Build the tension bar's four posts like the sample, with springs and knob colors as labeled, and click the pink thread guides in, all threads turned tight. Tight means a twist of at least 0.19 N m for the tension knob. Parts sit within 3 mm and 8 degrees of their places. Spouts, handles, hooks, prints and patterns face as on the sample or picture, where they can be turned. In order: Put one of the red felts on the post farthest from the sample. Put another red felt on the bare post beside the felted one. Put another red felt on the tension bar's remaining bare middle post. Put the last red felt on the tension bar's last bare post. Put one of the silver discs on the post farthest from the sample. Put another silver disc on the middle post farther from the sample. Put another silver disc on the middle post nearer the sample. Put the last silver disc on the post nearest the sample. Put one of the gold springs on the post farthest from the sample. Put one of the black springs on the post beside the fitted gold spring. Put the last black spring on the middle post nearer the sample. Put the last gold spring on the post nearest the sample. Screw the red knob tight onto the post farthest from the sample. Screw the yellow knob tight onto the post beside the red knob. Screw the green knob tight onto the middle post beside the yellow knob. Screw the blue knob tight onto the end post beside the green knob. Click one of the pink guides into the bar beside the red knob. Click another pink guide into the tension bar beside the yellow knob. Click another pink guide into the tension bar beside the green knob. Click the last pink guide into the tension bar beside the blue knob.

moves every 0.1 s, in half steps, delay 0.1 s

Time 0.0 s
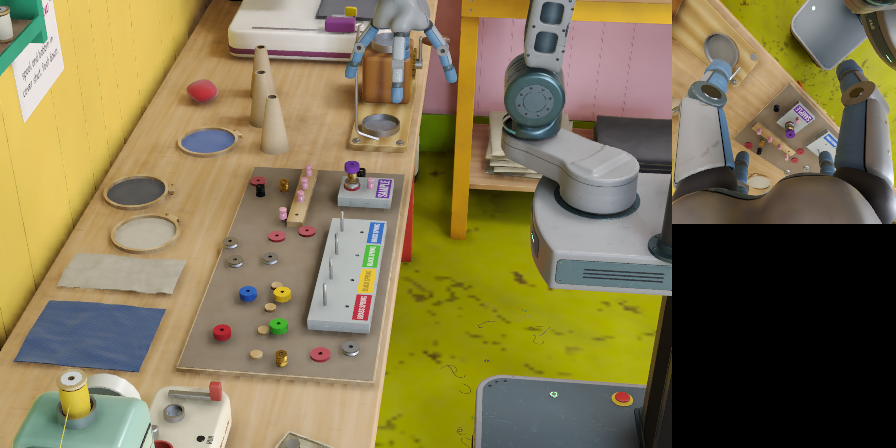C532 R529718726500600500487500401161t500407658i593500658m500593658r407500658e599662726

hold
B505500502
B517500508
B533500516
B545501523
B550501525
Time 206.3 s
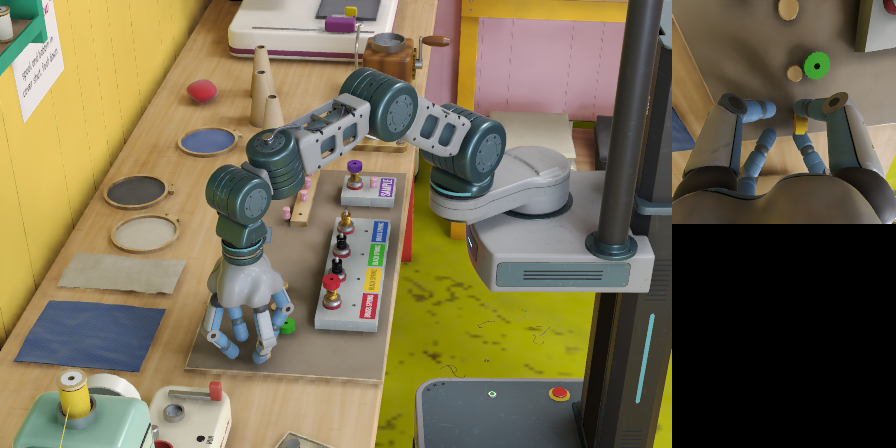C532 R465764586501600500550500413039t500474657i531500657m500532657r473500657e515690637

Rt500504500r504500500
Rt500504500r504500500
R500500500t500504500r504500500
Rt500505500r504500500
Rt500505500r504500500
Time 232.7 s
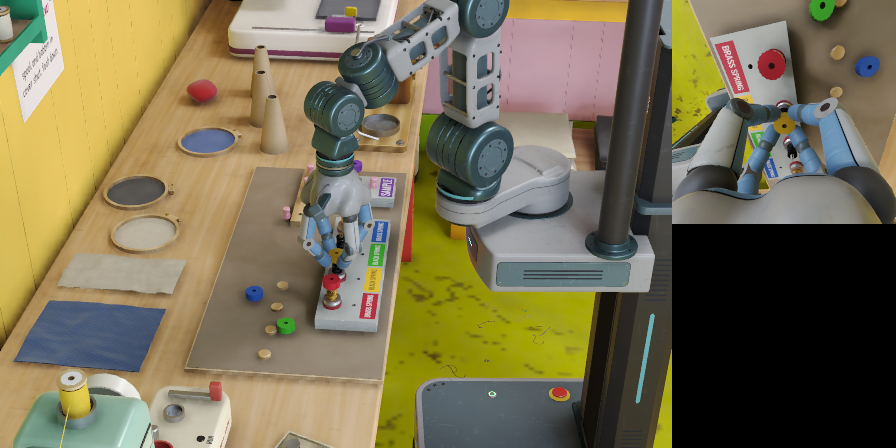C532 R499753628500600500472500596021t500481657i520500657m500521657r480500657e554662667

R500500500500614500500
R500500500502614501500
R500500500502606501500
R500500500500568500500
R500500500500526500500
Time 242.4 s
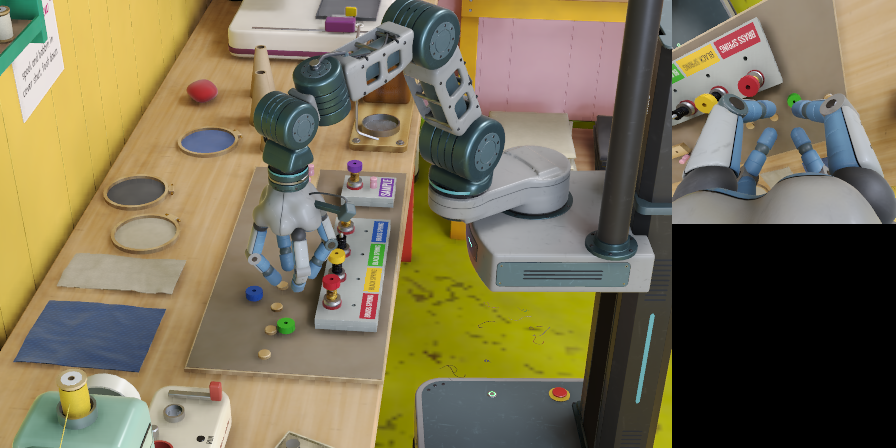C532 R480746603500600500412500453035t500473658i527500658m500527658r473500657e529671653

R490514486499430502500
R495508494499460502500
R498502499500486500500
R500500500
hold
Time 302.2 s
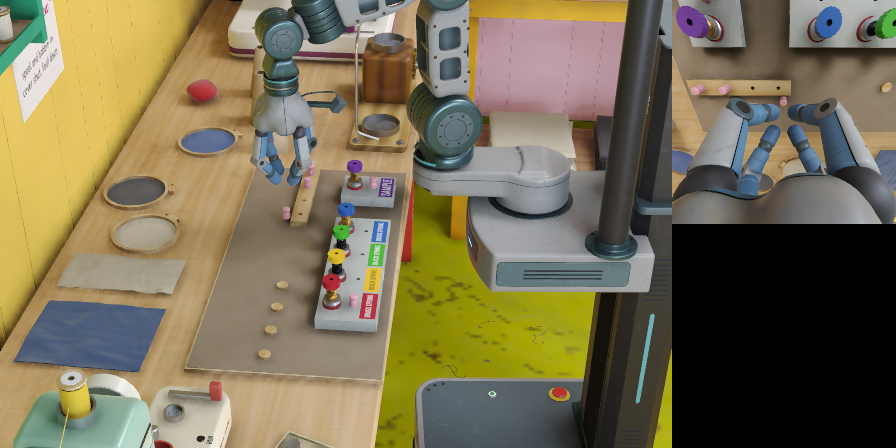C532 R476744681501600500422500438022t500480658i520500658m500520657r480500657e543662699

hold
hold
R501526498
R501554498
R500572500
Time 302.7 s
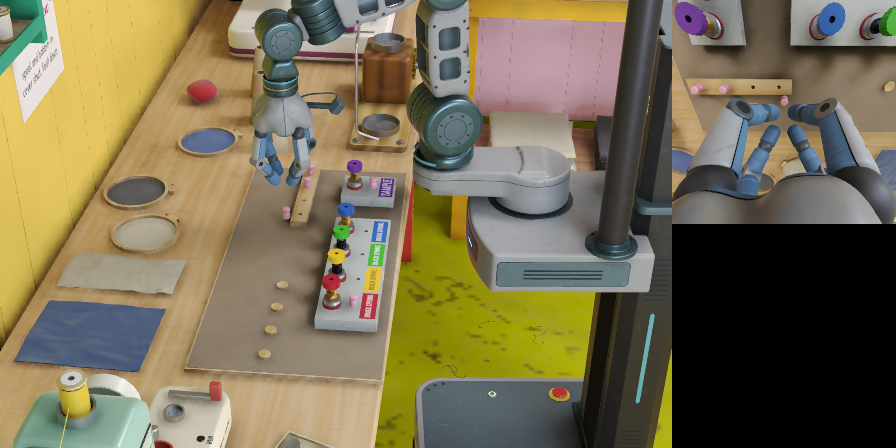C532 R476748681500600500422500438022t500480658i520500658m500520657r480500657e542662699

R500572500
R502554501
R502534501t500506500i495500500m500496501r504500501
R500516500
R500506500500498500500t500506499i495500499m500496500r504500500
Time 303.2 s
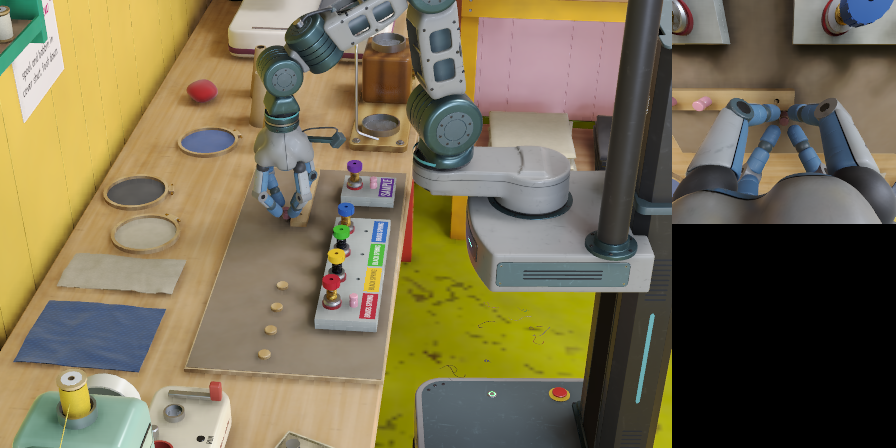C532 R476762681501600500422501438017t500483658i518500658m500519657r481500658e537663697

R500500500t500506500i495500500m500494500r506500500
Rt500506500i495500500m500494500r506500500
Rt500500499i500500501m500499500
Rt500511493i485500491m500483490r516500491
Rt500521486i470500478m500468477r530500478
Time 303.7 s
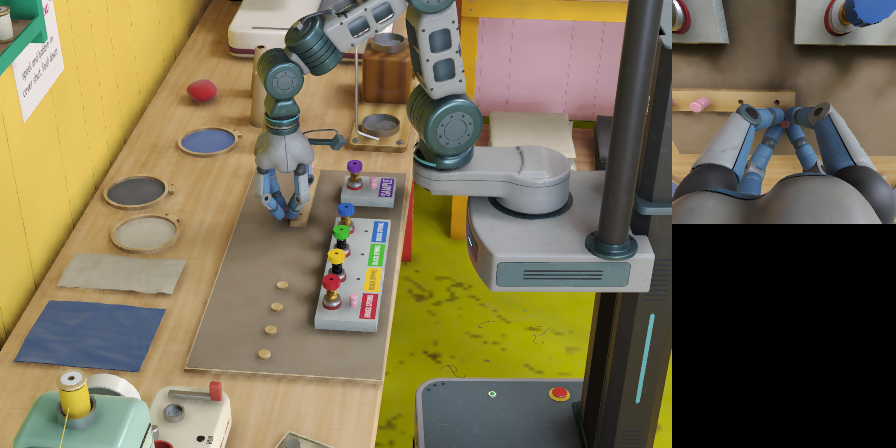C532 R476762681500600500422501437011t500487658i515500659m500516659r486500659e537663697

R501488498t500528480i460500466m500458466r540500466
R504466495t500527481i461500468m500459467
R514448475t500526482i462500469r538500468
R531442447499500502500
R547444422
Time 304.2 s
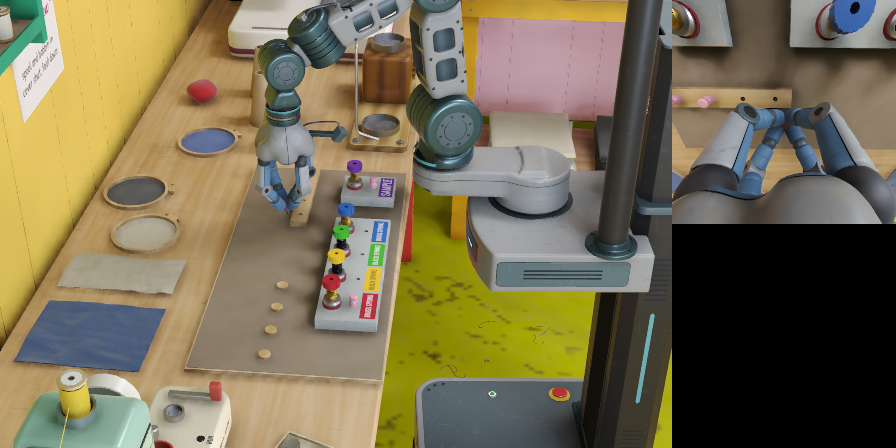C532 R478755677500600500422500437007t500489656i512500657m500515658r487500657e543662697

R554452412
R555460408
R554468406
R557474404
R557480403
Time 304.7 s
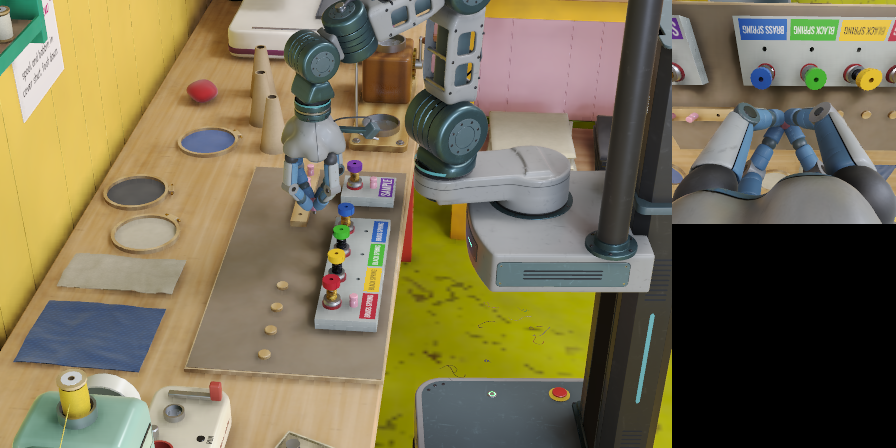C532 R492744654499600500422499437007t500489656i512500657m500515658r487500657e552662692

R557490403
R557504404
R548522420
R532538445
R517538472498502499500
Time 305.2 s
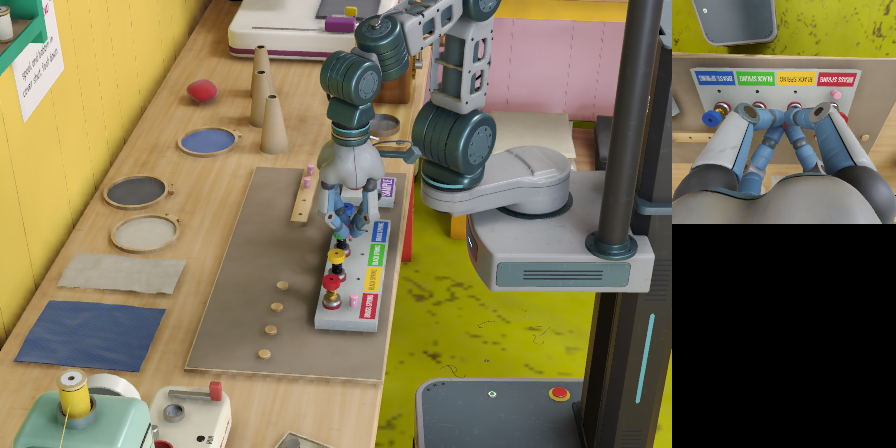C532 R506745630499600501422500437007t500489656i512500657m500515658r487500657e552662682

Rt500525483m500459466
R502504501
hold
hold
R500526500
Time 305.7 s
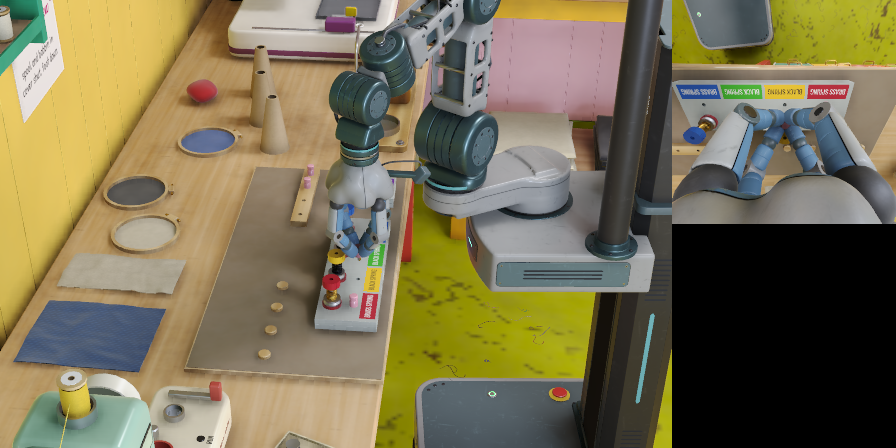C532 R508749628500600500421499438007t500489656i512500657m500515658r487500657e552662681

R500548500
R500550500
R500534500
R500518500
hold
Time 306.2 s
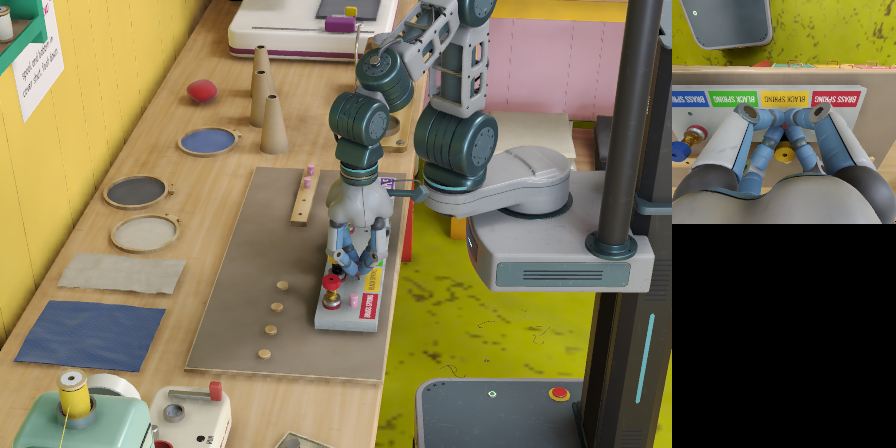C532 R508758628499600500421499438007t500489656i512500657m500515658r487500657e549662678

hold
hold
R502504501t500524484i462501469r539501468
R500510500
R500512500
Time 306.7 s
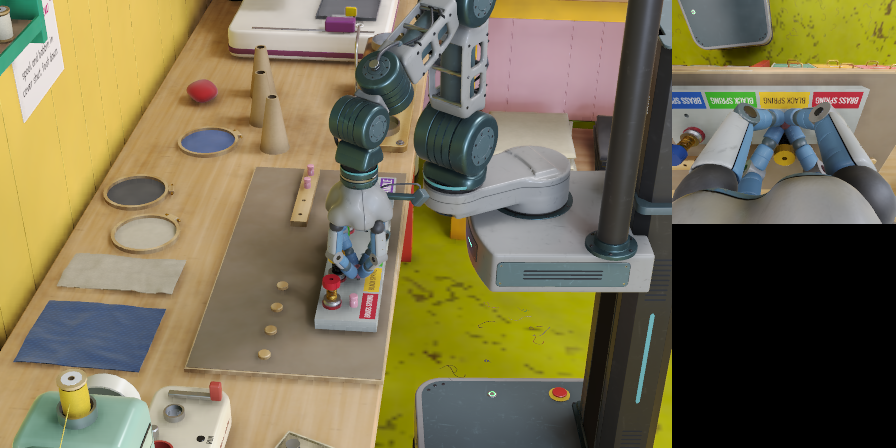C532 R508759628499600500421499438007t500489656i512500657m500515658r487500657e549662678

R500510500
R502512501
R500516500
R500516500
Rt500526482m500460468r538500468
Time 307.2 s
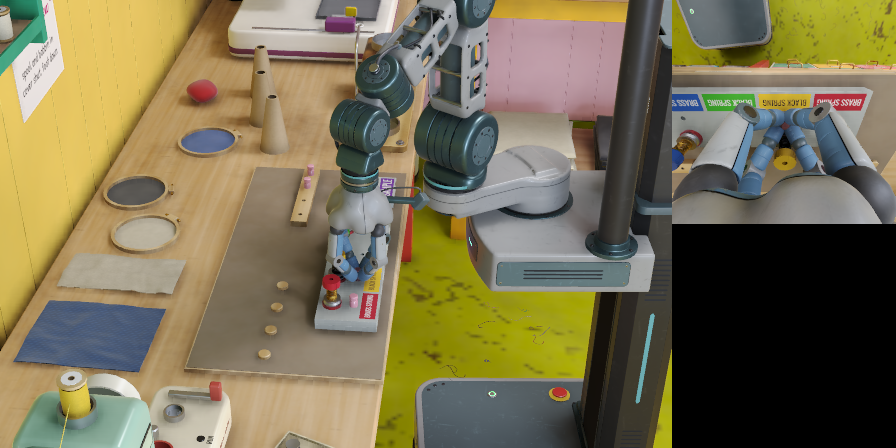C532 R508760628499600499421499438006t500489656i512500657m500514657r487500657e549662677

R500514500
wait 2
R500506500
R500498500
R500496500
hold
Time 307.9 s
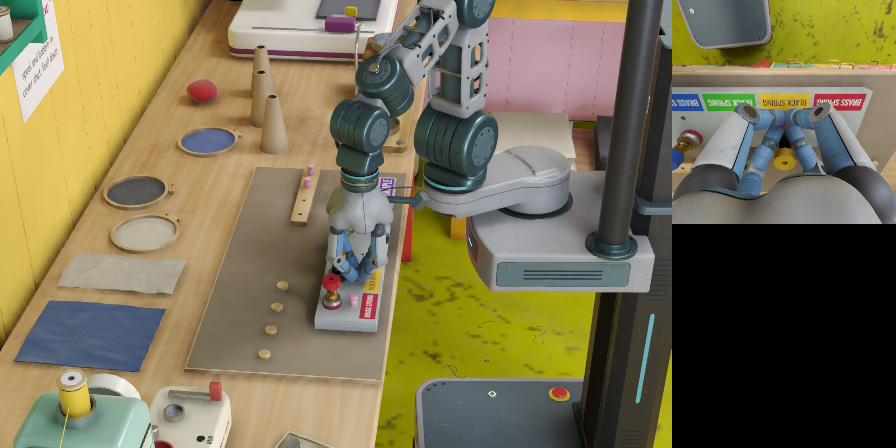C532 R508760628499600500421499438006t500489656i512500657m500514657r487500657e549662678

hold
Rt500520487i470500478m500468477r531500478
R500496500501502498500t500507496i489500494m500488494r511500494
Rt500499500i501500500m500501500r499500500
R500492500500498500500t500497500i503500500m500503500r497500500
R500468500t500496500i504500500m500504500r496500500
R499442504r497500499
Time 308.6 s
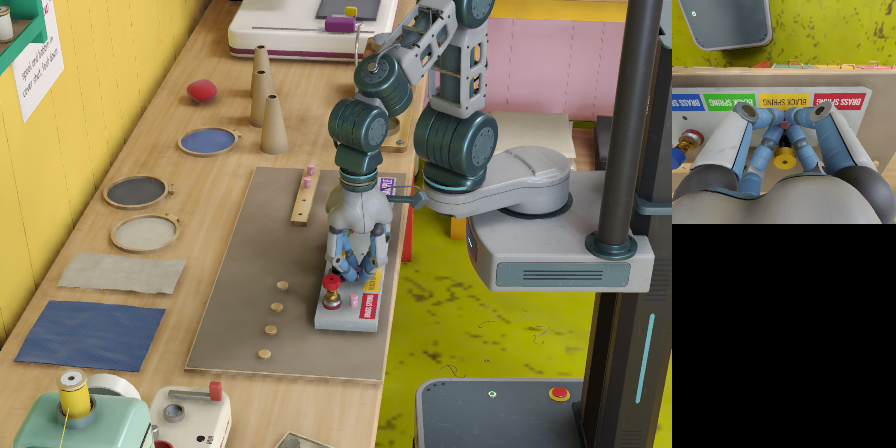C532 R508759628500600500422500438013t500486657i515500657m500517658r484500658e550662679

R496422520t500497500
R490416541t500496500i503500500r498500500
R481432569503500499500t500497501m500501500r498500501
R472454592t500497501
R468474605
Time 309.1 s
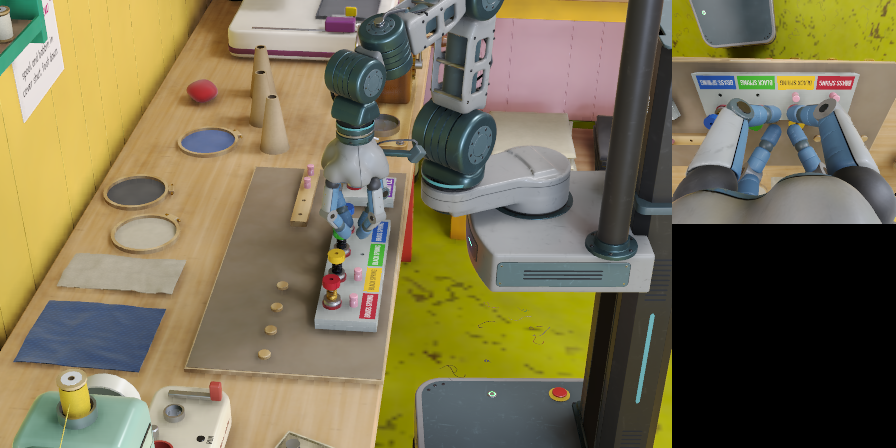C532 R505740638500600500422500438020t500481657i519500657m500520658r481500657e555662690

R468488610r499500500
R470498610
R471502608
R469506608
R469510608
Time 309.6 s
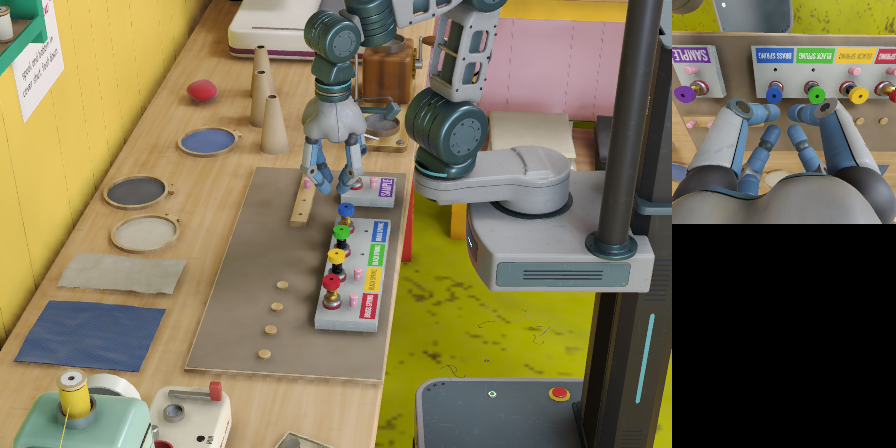C532 R496738667500600500422500438022t500480657i520500657m500520658r480500657e560663701

R469512608
R469514608
R469516606
R471518602
R475516587
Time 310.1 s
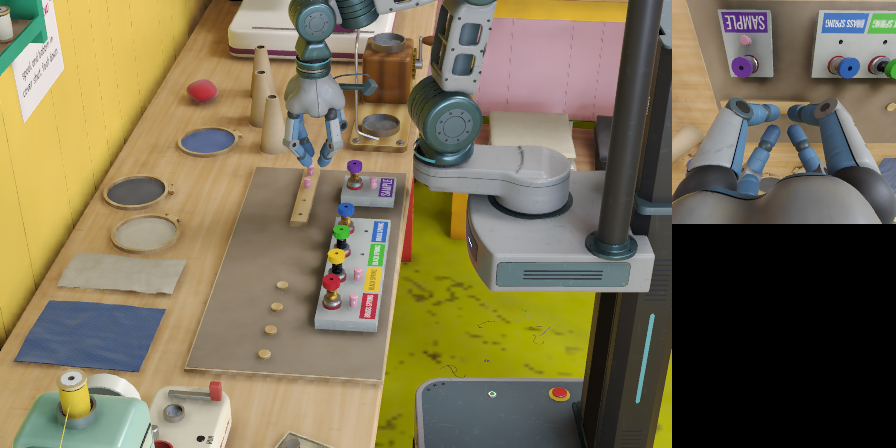C532 R488742695500600500422500438022t500480657i520500657m500520658r480500657e557662708

R482514566
R489506536
R496502511
hold
R501500498500500500500
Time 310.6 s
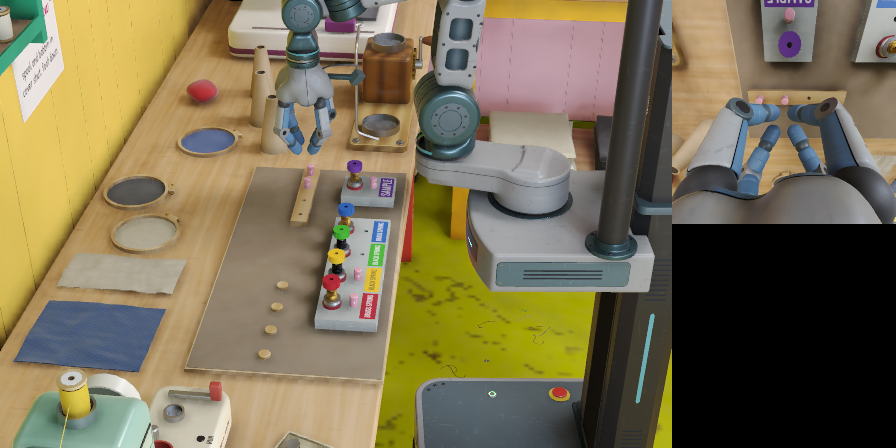C532 R485744707500600500422500438022t500480657i520500657m500520658r480500657e555662710

hold
hold
R501528498
R501556498
R500574500
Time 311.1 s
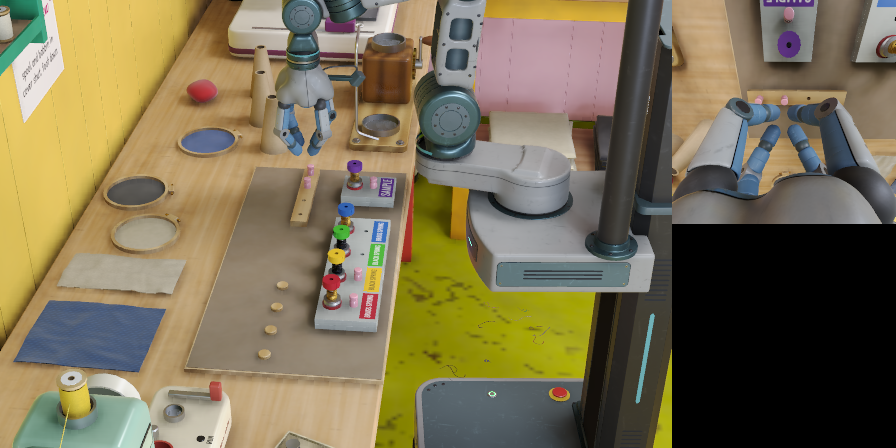C532 R485748707500600500422500438022t500480657i520500657m500520658r480500657e553662710

R500574500
R500558500
R500536500t500505500i496500501m500494500r505500500
R502516501
R500504500500498500500t500505500i496500500m500494499r505500500
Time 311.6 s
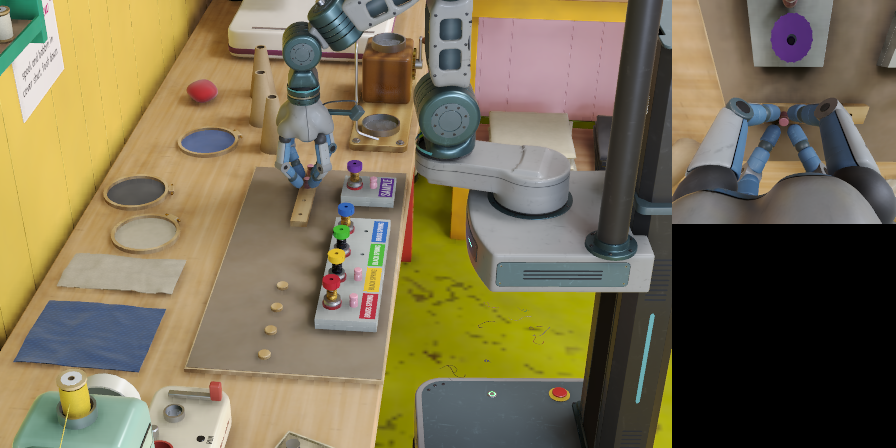C532 R485762707500600500422501438017t500482658i518500658m500518658r482500658e547662709

R500500500t500505500i494500500m500494500r505500500
Rt500501500i494500500m500499500r505500500
Rt500501499i499500499m500498499r502500499
Rt500512493i484500490m500482489r517500490
Rt500522486i469500477m500467477r531500477
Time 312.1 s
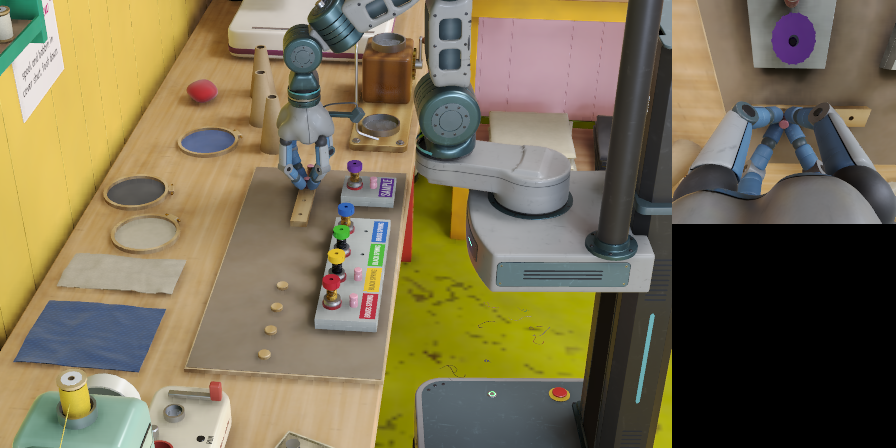C532 R485763707501600500422501437011t500485658i515500658m500515658r485500658e547662709

R500488500t500528481i460500468m500459467r540500468
R501470498
R507450483r538500469
R517438459499500502500t500526483i462500469m500461468
R524438434
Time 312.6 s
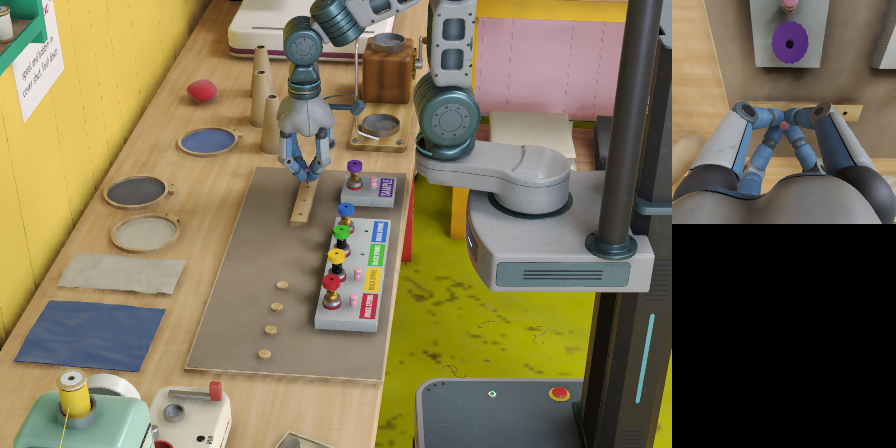C532 R486755704500600500422500437007t500487656i513500657m500513657r487500657e554662709

R532448418
R536462411
R539472407
R540478405
R538484403
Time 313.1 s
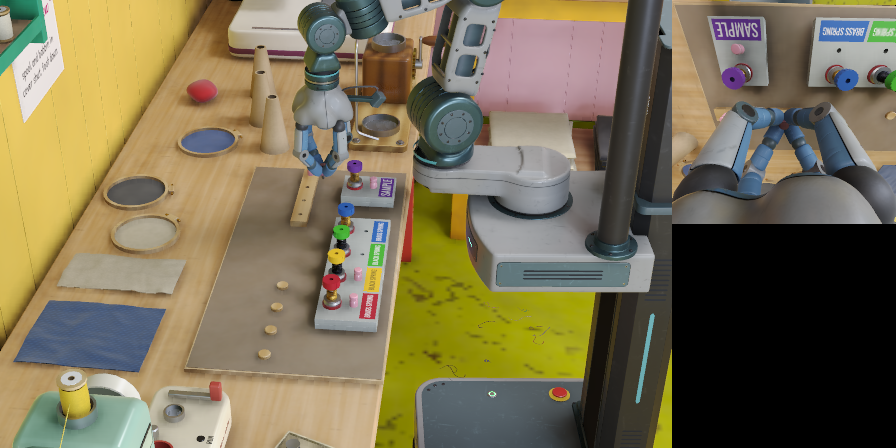C532 R495744682499600500422499437007t500487656i513500657m500513657r487500657e563664705

R538490403
R538496403
R538504403
R538512403498502499500
R532524418
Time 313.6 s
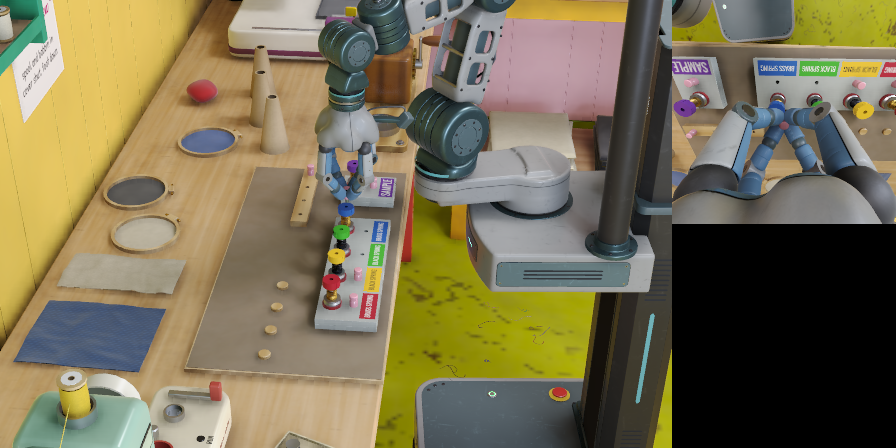C532 R505743656499600500422500437007t500487656i513500657m500513657r487500657e562664698

R523534444
R513530471
hold
R501502498
hold
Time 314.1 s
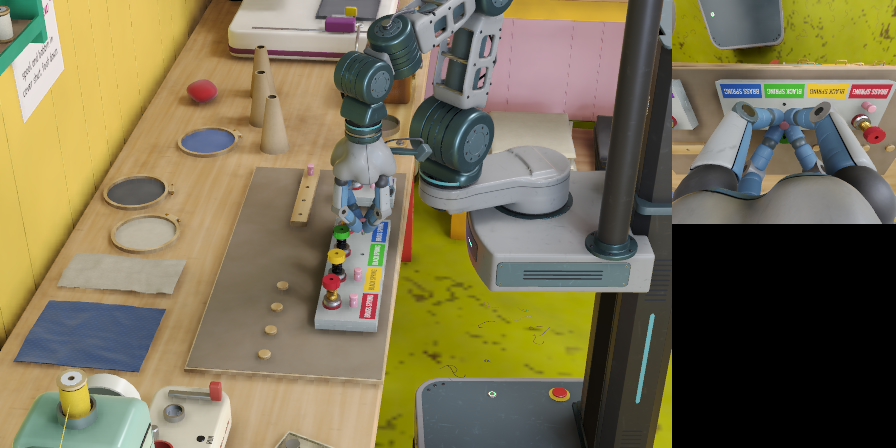C532 R510748646500600500422500438007t500487656i513500657m500513657r487500657e560663694

hold
R497528501
R497554501
R498554499
R500536500
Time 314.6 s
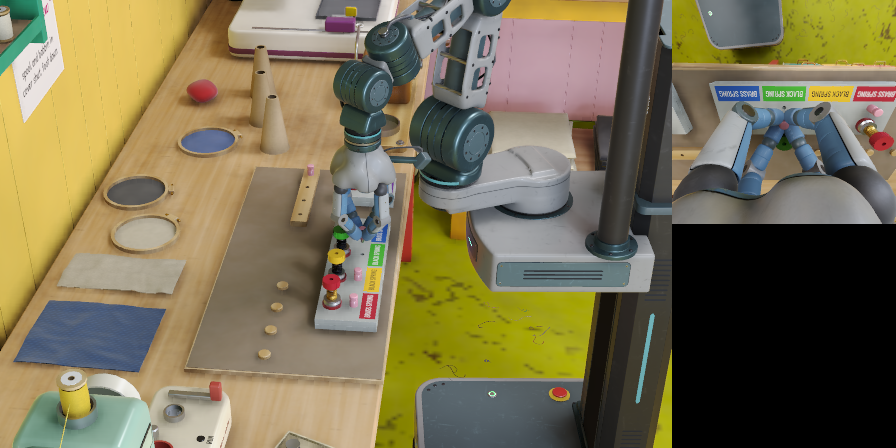C532 R509756646500600500422500438007t500487656i513500657m500513657r487500657e557663692

R500518500
hold
hold
hold
R500504500
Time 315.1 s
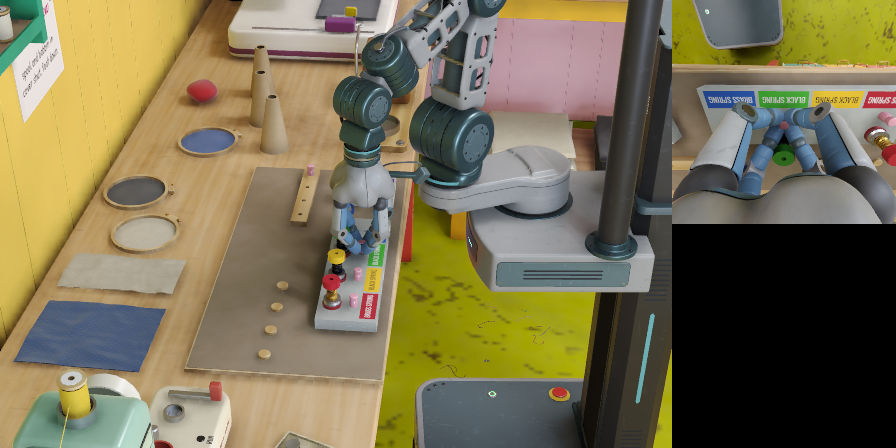C532 R509759646500600500422499438007t500487656i513500657m500513657r487500657e556663691

R500510500
R500512500
R500512500
R500512500t500525484
R500514500
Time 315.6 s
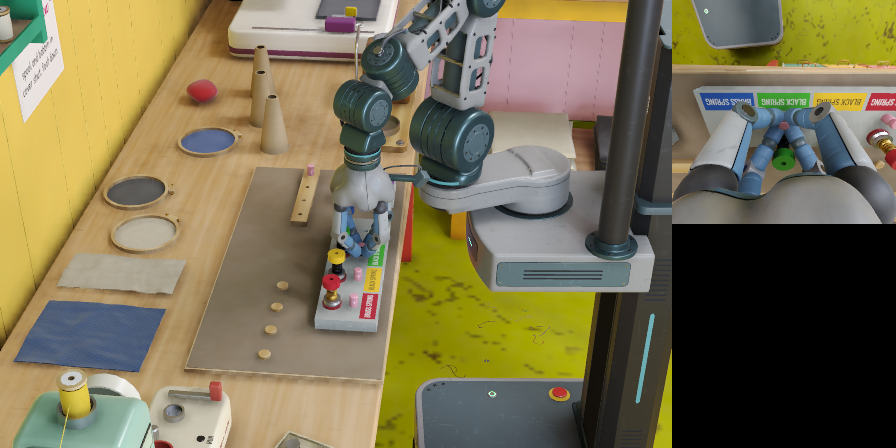C532 R509761646499600500422499438006t500487656i513500656m500512657r488500656e556662690

R500514500
Rt500526482
hold
R500512500
hold
R500508500
R500500500
R500496500
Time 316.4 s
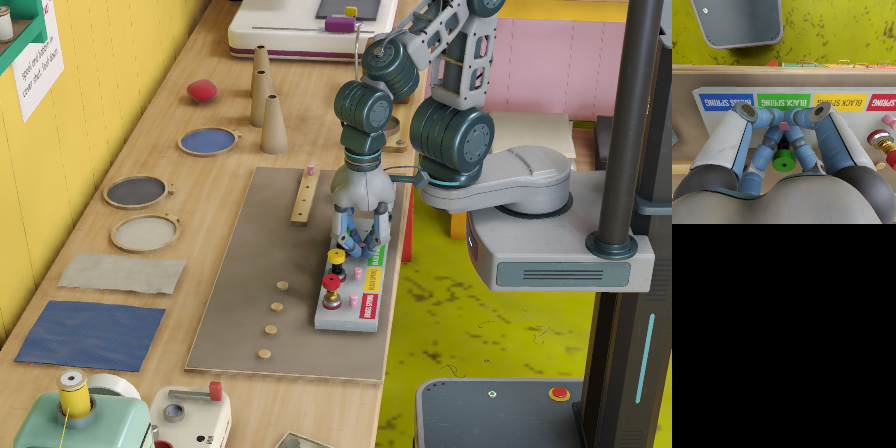C532 R509761646499600500422499438006t500487656i513500656m500512657r488500656e556662690

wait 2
Rt500520488i470500479m500469478r530500479
R500496500500502500500t500507496i489500494m500489494r511500494
Rt500499500i501500500m500501500r499500500
R500492500500500500500t500497500i503500500m500503500r497500500
R500472500500498500500t500497500i503500500m500503500r497500500
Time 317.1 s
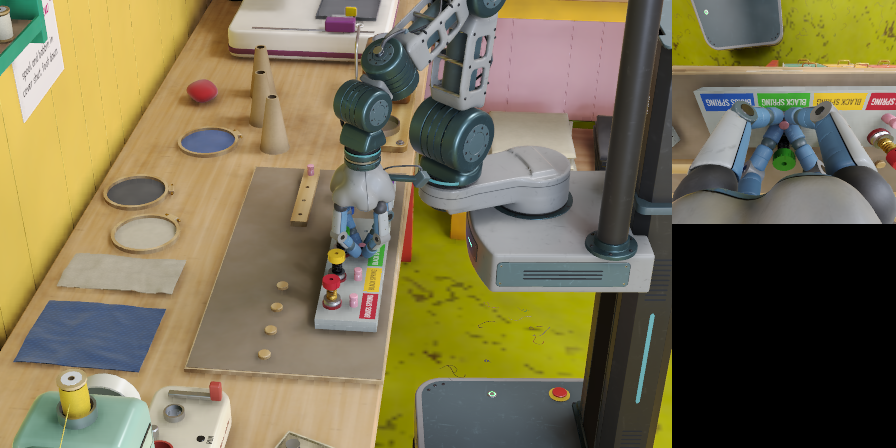C532 R509760646500600500421500438012t500485657i515500657m500515658r485500657e556662691

R499446502
R496422511m500502500r498500500
R492414525t500498500i503500500m500503500r497500500
R483430555t500498501m500503500r497500500
R474456584503500499500t500497501i503500500
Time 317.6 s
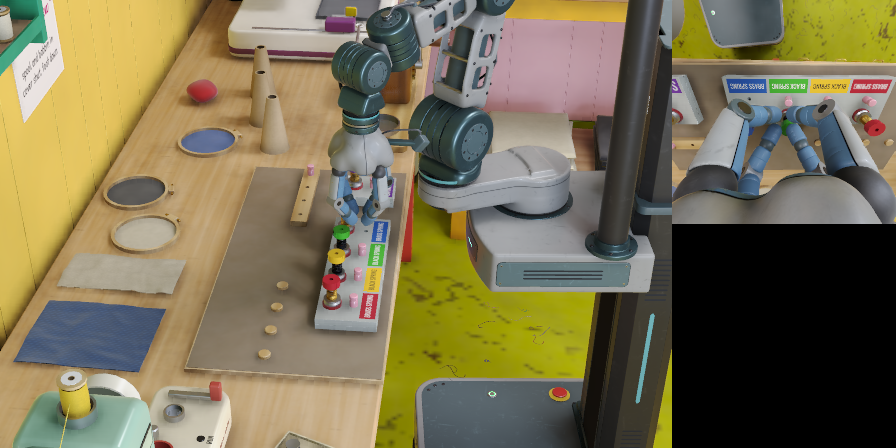C532 R508742651499600499422499438018t500482657i518500657m500518657r481500657e562664698

R469478601m500502500
R468490603
R468496603
R468500603
R468506603
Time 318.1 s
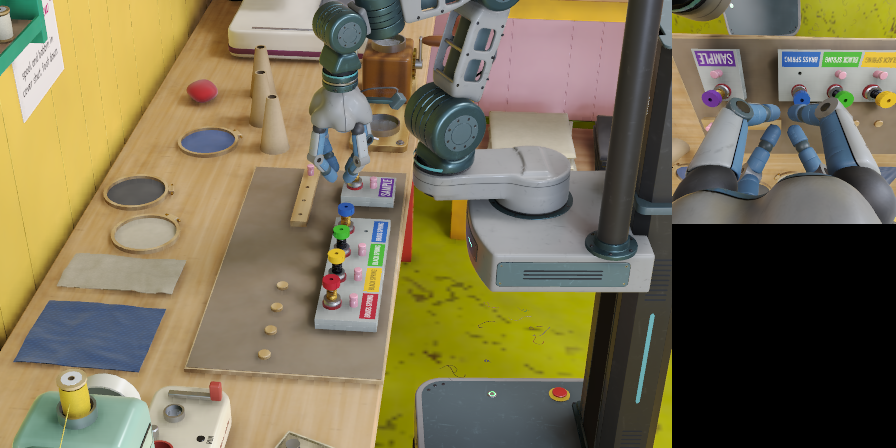C532 R499739678500600500422500438022t500480657i520500657m500520657r480500657e565665706

R466508603
R466510603
R469512601
R469514601r499500500
R470514597
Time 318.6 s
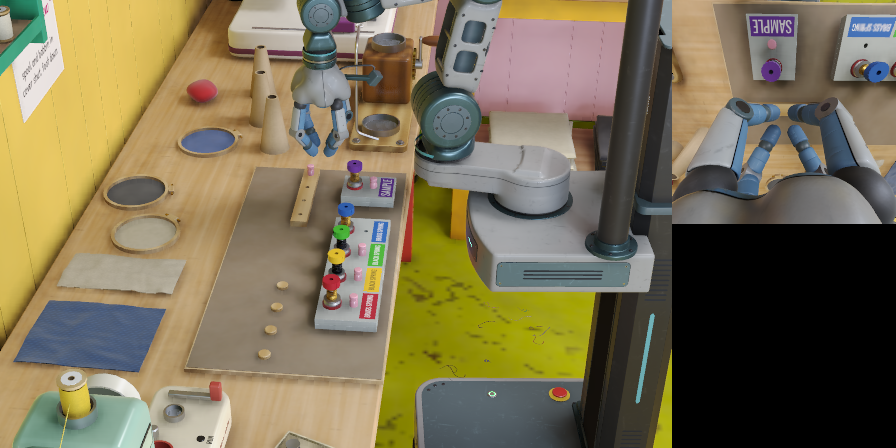C532 R491742705500600500422500438022t500480657i520500657m500520657r480500657e561663710

R475512582
R481510561
R488506532
R495502511
hold
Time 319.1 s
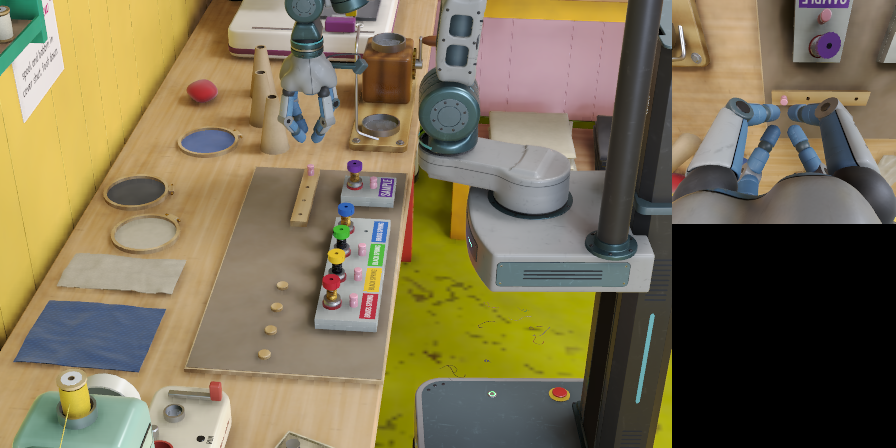C532 R486744719500600500422500438022t500480657i520500657m500520657r479500657e556662713

hold
hold
hold
R501500498
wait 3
R500528500
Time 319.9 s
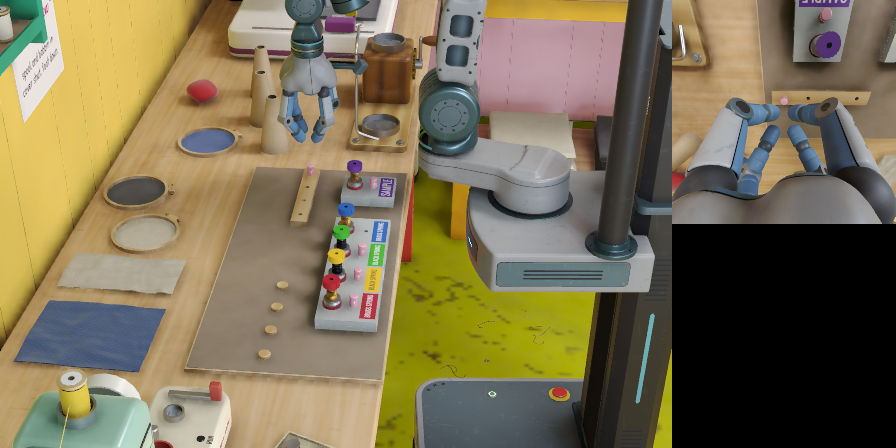C532 R486744719500600500422500438022t500480657i520500657m500520657r479500657e556662713

R500556500
R500572500
R500572500
R503558499
R500538500t500505500i496500500m500495500r504500500
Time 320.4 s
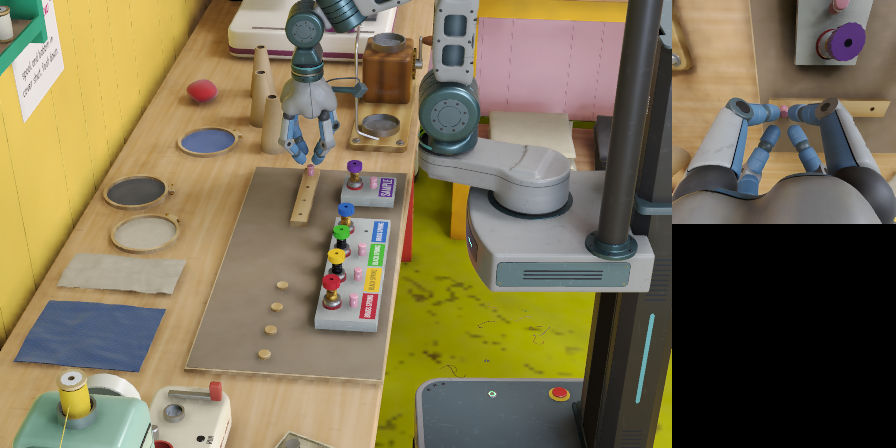C532 R486759719500600500422500438022t500480657i520500657m500520657r479500657e550662714

R500516500
R500504500500498500500t500505500i496500500r504500500
Rt500505500i496500500m500495500r504500500
Rt500505500i496500500m500495500r504500500
Rt500501500i496500500m500500499r504500500
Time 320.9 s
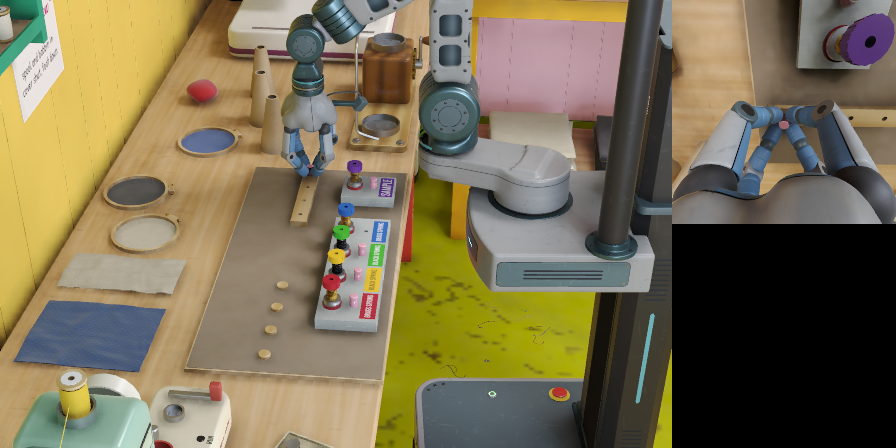C532 R486763719500600500422500437011t500486658i515500657m500516658r484500657e549662714

Rt500506497i494500497m500492496r507500497
Rt500517490i478500486m500475485r523500486
R501490498t500526482i465500473m500462472r535500473
R504472493t500528480i462500469m500459467r539500468
R513458473i463500470m500460468r538500469
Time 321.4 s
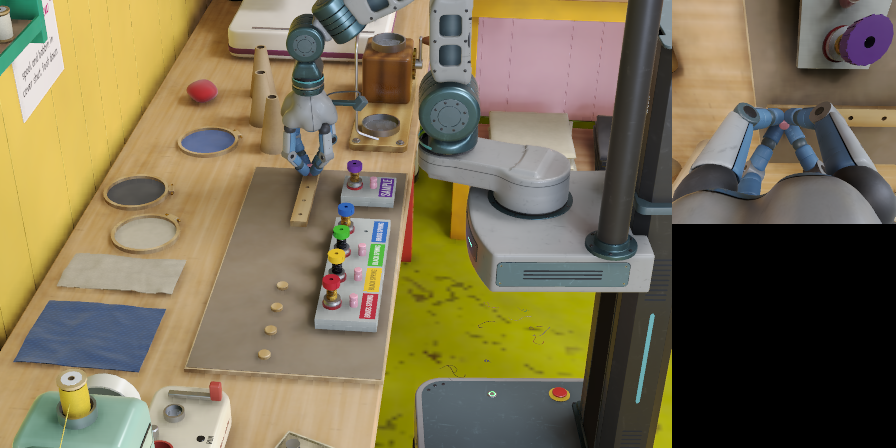C532 R486761719500600500422500437007t500488657i512500656m500514657r487500657e551662713

R527454441t500526482
R538458418498500499500
R543462409
R543468407
R544472405
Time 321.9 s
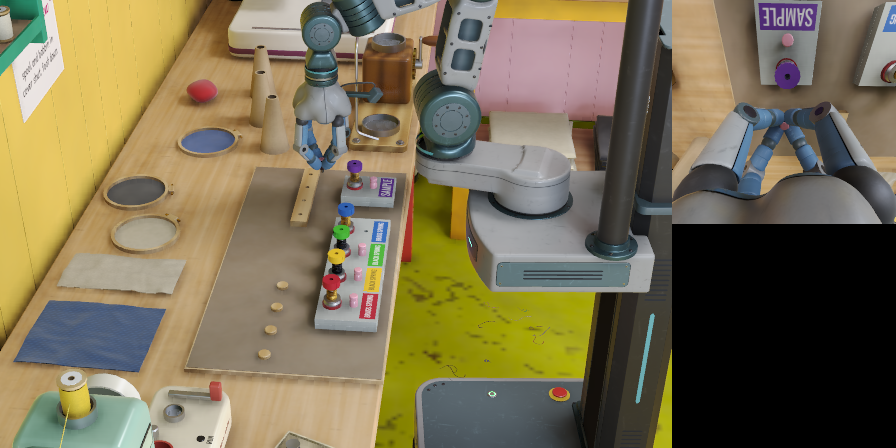C532 R495750701499600500422499437007t500489656i512500656m500514657r487500657e565664709

R544476405
R545478403
R545484403
R545494403
R539508416501502498500
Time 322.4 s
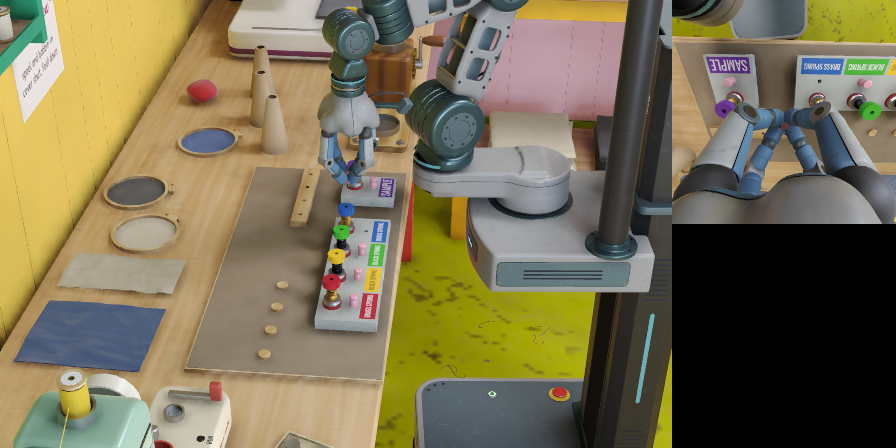C532 R506744675499600500422500437007t500489656i512500656m500514657r487500657e570667707

R528522437
R517524465498500499500
R508514488
Ri464501471m500459467r538501469
hold
